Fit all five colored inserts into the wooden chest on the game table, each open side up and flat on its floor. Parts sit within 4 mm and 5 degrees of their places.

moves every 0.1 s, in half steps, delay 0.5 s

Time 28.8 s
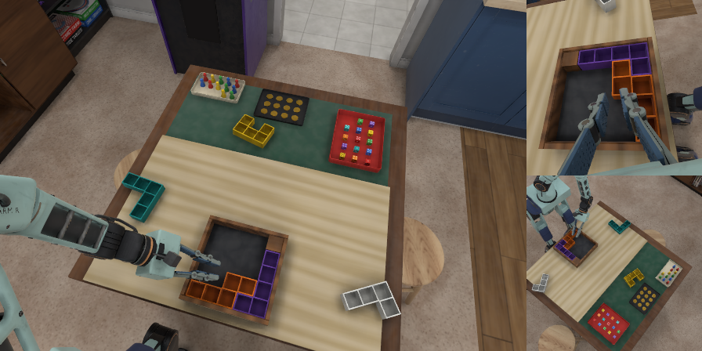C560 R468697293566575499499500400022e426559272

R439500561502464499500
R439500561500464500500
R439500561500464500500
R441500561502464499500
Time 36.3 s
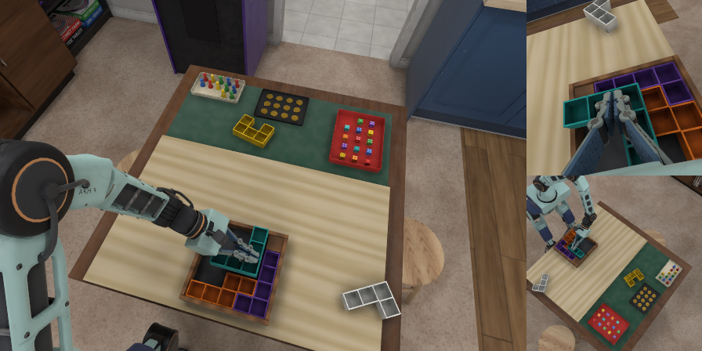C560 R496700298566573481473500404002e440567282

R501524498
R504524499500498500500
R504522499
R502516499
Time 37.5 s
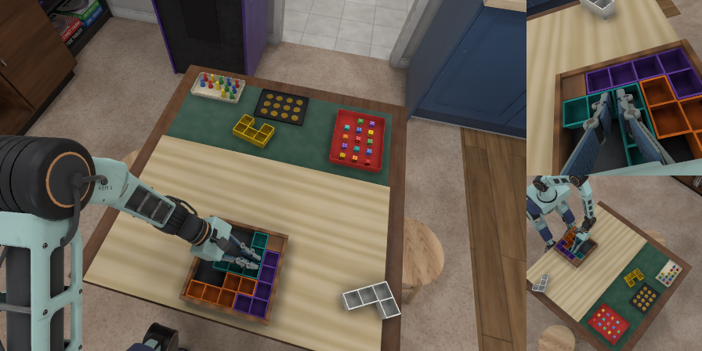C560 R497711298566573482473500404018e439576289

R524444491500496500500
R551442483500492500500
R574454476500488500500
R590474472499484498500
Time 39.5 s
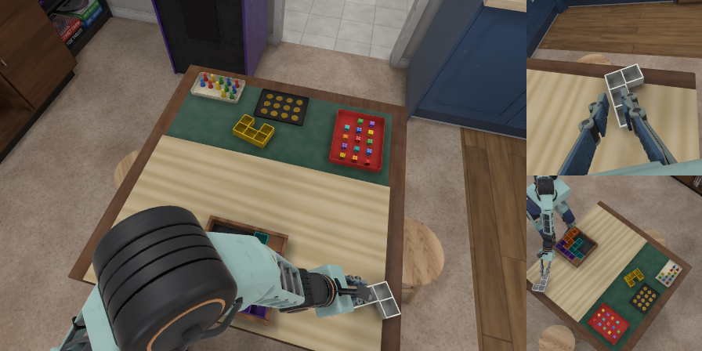C560 R568697275568572511517500401022e483566260

hold
hold
R505520503
R512540507501500498500e535536490
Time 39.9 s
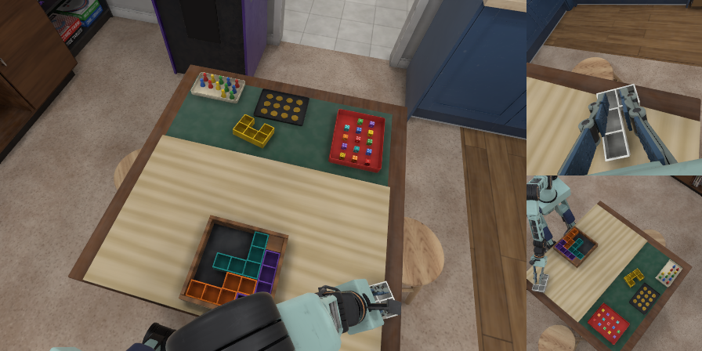C560 R580700271567572517524500403022e498570244

R521550507e545548477
R522548504e544548473
R518540505e536544475
R514528504e525530485
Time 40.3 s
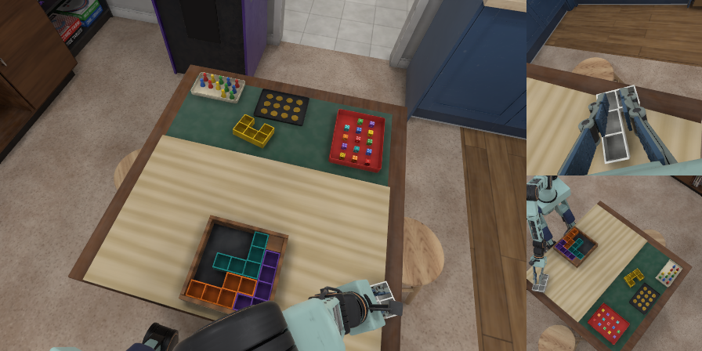C560 R580701271567572517525500403022e499571242

R507514502e512516492
hold
hold
hold
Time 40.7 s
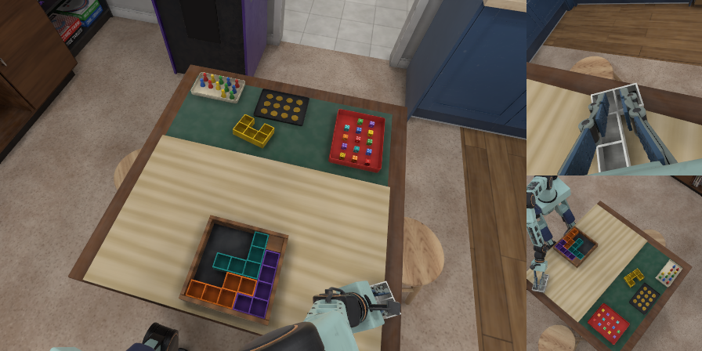C560 R585712273568571517524500403022e509582238

R500500500500500500478
hold
hold
hold
hold
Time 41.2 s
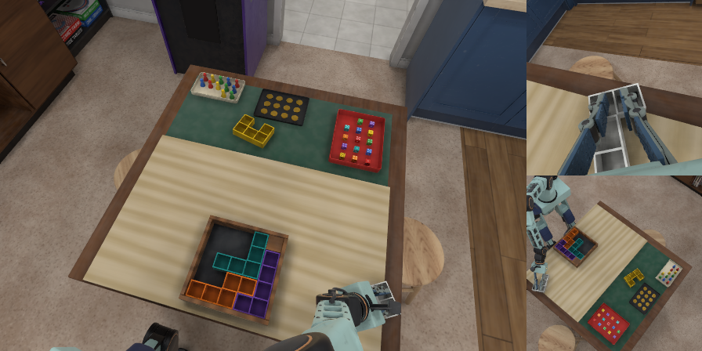C560 R586714273568571518525500403022e511584237

hold
R500498500
R498480501
R492456502
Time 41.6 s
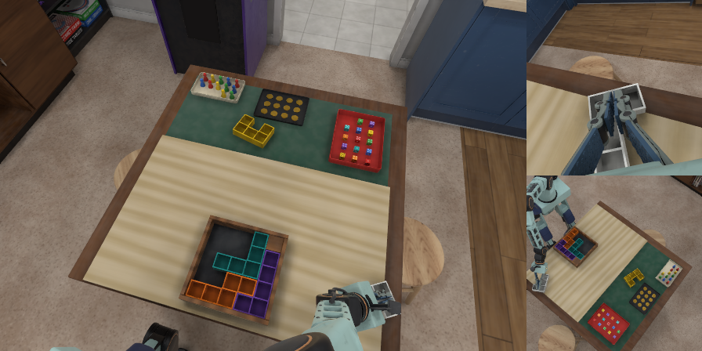C560 R586714273568571518525500403003e511584237

R476434509500504500500
R457426519500508500500
R433436528498510501500
R416456533498514501500
R405474540500516500500
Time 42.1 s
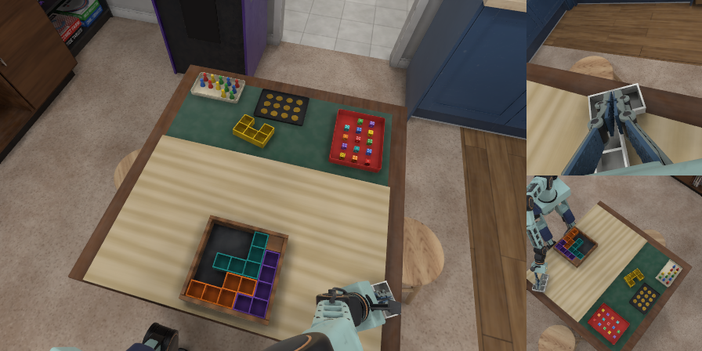C560 R586711273568571518525501403002e509580237

R401490539498516501500
R399498539498516501500
R399500539500516500500
R397502540500516500500
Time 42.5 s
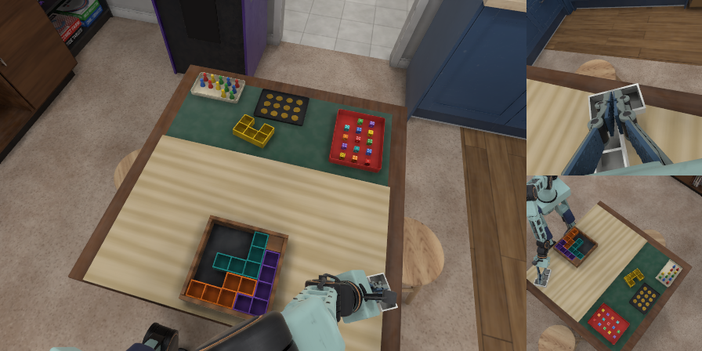C560 R577698277569571515520501402002e499570241

R400502541498516501500
R401502541499516502500
R399502540501516502500
R399502540500516500500e467510539
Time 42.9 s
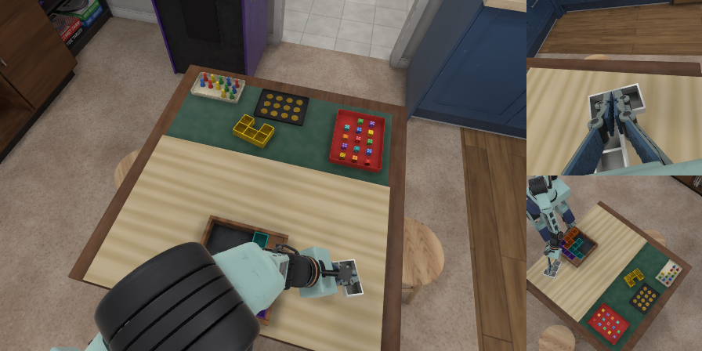C560 R556695285570571507509500400002e486564253

R400502541498516501500
R399502540499516502500
R401500539501516502500
R401504539500516500500
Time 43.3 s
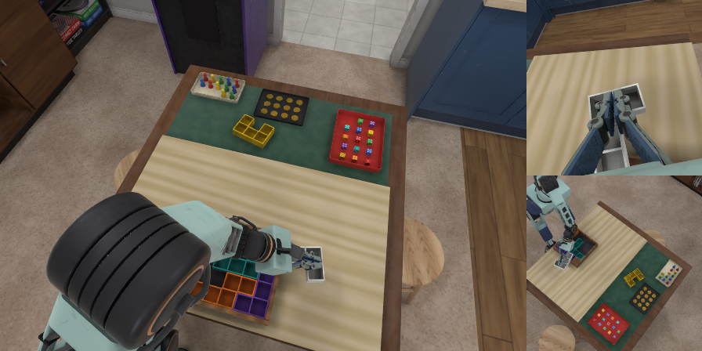C560 R534695294570571498498500400002e476563263

R403508540500514500500
R424514532500512500500e479528537
R451518518501508502500
R477518509
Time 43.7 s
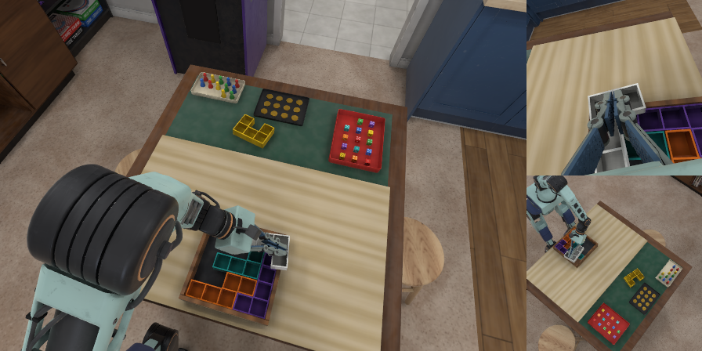C560 R509695303569571489485500401002e466566273

R493512504
R501508502
R502506499
hold
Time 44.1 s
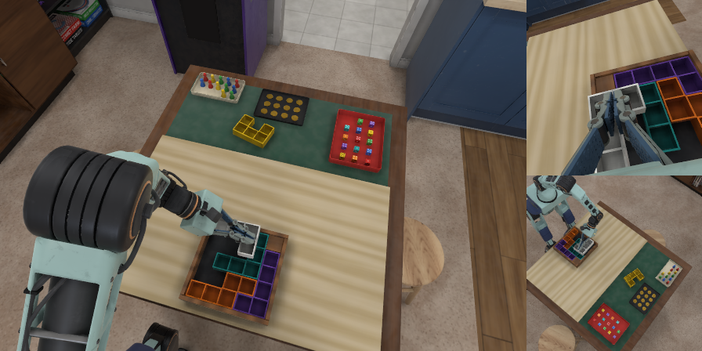C560 R492696310568571483475500403002e461571280

hold
hold
R498506501498502499500
R498514501
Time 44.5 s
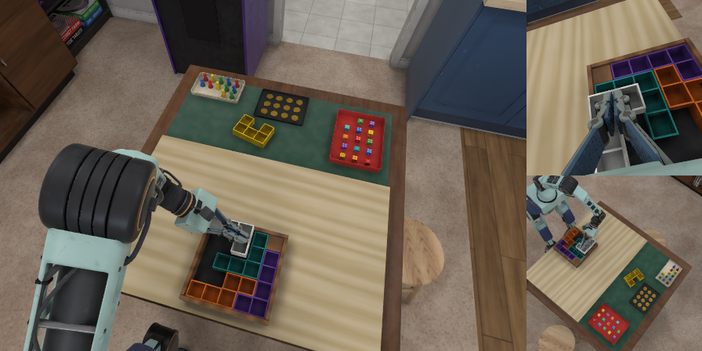C560 R489699312567572482474500403002e461574283

R499516502
R500514500
R500516500
R500518500
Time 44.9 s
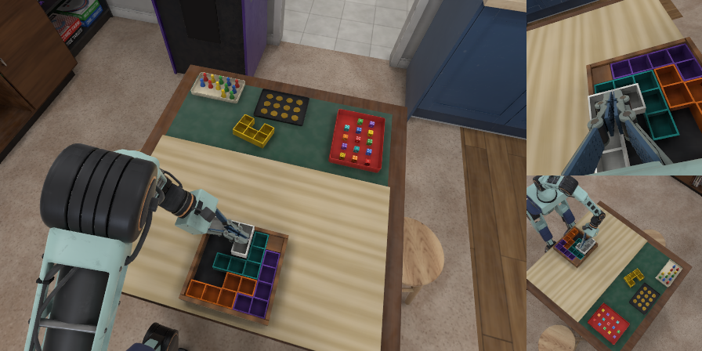C560 R489700311567571481473499404002e461575284

R500520500
R502524499
R502524501
R502522501
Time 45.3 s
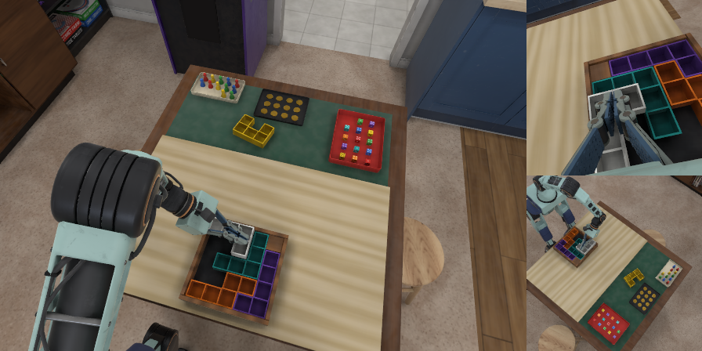C560 R489703312568571480473499404002e461577285

R500516500
R500510500500500500516
R500504500
R500502500
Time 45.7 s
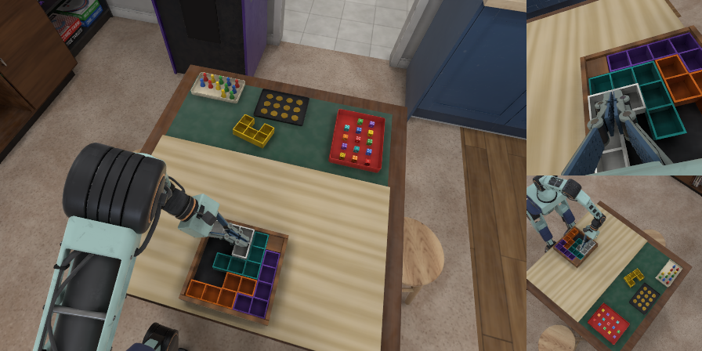C560 R489708312568571480473499404002e461580288

hold
hold
hold
R500480500
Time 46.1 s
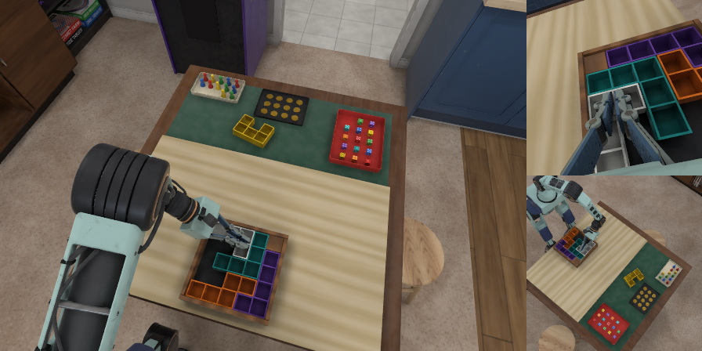C560 R489711312568571480473499404012e461583290

R499458504
R501442525500492500500e501462475
R504440549500480500500e499464475
R506454571499472498500e494478485
R505474584499468498500
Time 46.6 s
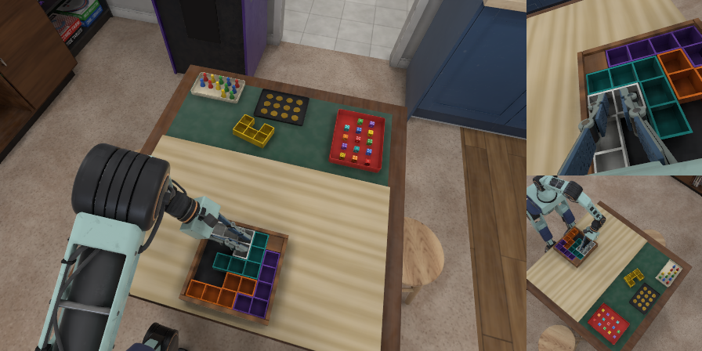C560 R489710312568571480473499404022e461582289

R505488590501464498500
R505496590502464499500
R505500590502464499500
R505500590501464498500
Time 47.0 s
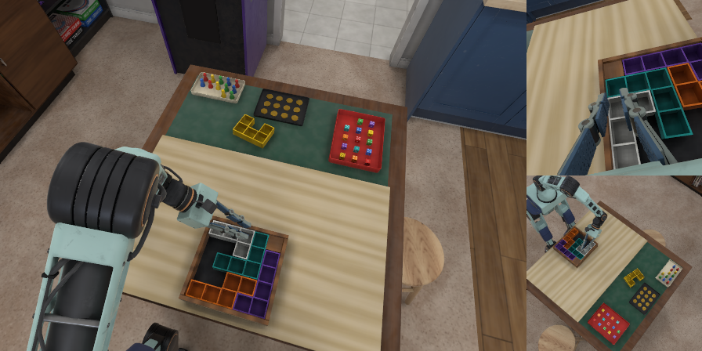C560 R490698321570571489486499401022e460575284

R503500589501464498500e509514508
R503500591502464499500
R505500590502464499500
R505500590502462499500
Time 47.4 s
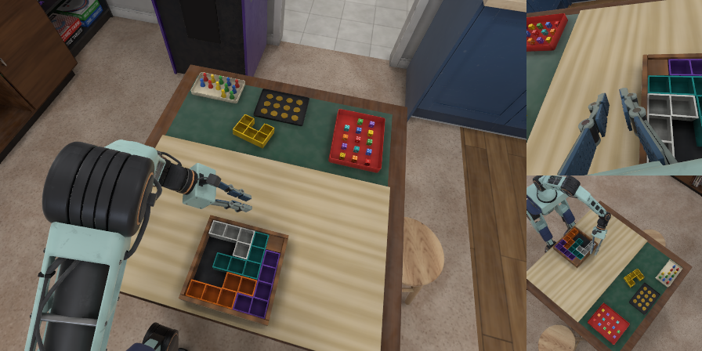C560 R491696339571570506509499400022e459576285

R505500588502464499500
R505500588502464499500
R505500588502464499500e521522507
R505500588502462501500e524526505
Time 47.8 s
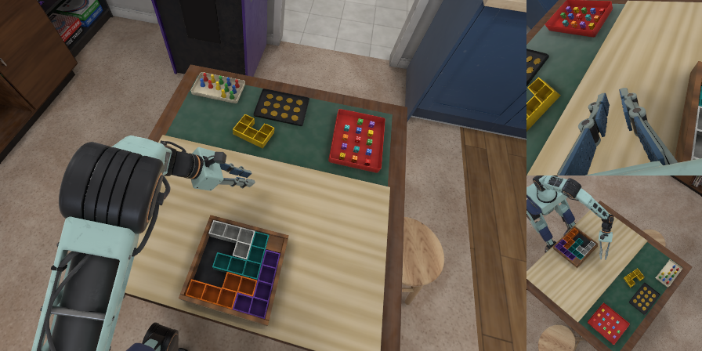C560 R492696361567570526537499407022e461580288

R505502588502462501500e523530508
R505506588502464499500
R505516584502466499500
R505530576502468501500
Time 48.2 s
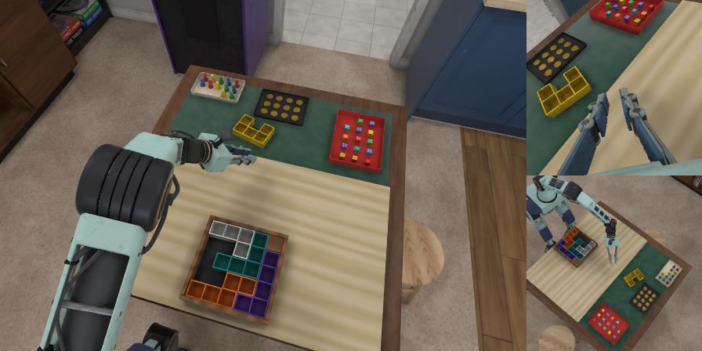C560 R493696378559569541558499419022e462583289

R502536551504478501500
R502534529502488499500
R499520513502494499500
R499508504
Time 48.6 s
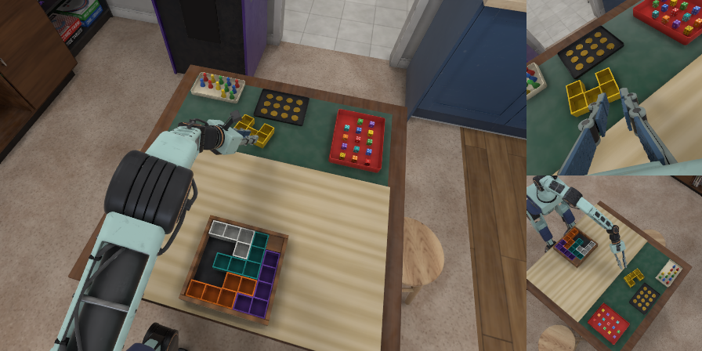C560 R494698400545569557579499439022e467593293

hold
hold
R504520507
R508538514499500502500
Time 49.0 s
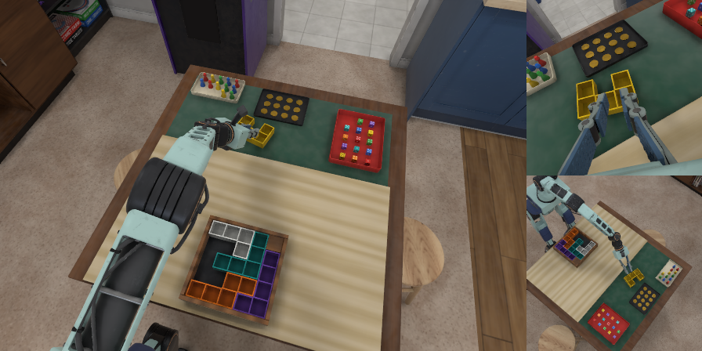C560 R494704407538569561585499448022e468600295

R512550519
R512546521e507558510
R509540518e505552509
R510528512
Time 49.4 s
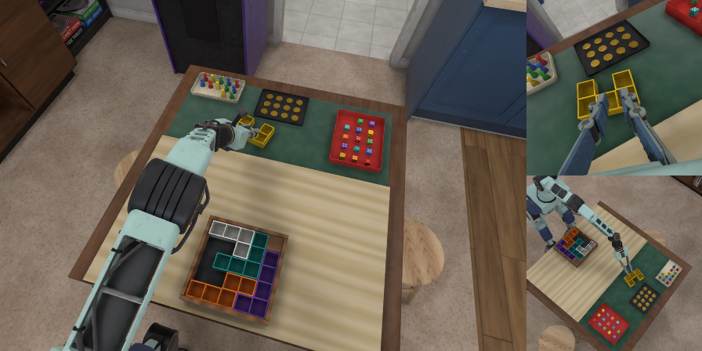C560 R494705408538568563586500449022e469601295

R504514507
hold
hold
R500500500
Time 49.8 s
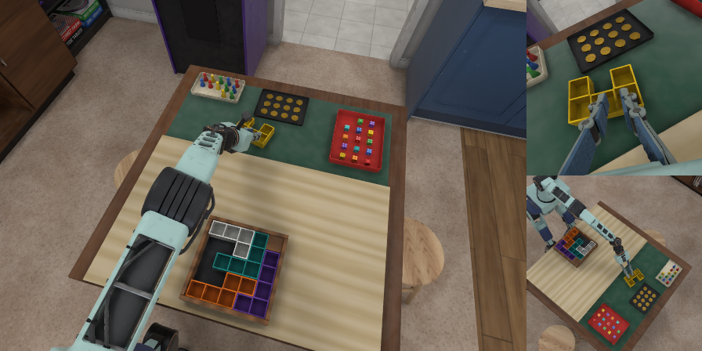C560 R497716412537569562586500448022e469614299

R500500500500500500478
hold
hold
hold
hold
